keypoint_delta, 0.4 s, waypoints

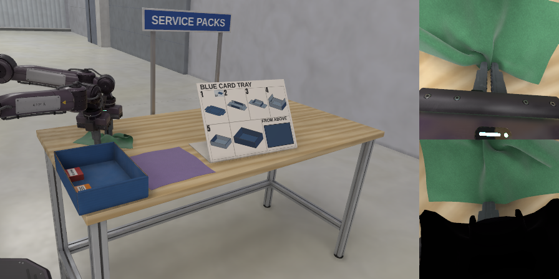R -398 509 1179, 2 97 23, 100 0 -8, 0. L -388 516 1293, 0 100 0, -100 0 8, 6. Base. Camera 533, 2 37 93, 100 -7 0

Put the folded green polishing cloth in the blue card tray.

R503477502461501502541500496 L501491501504499499493499500 B500500500
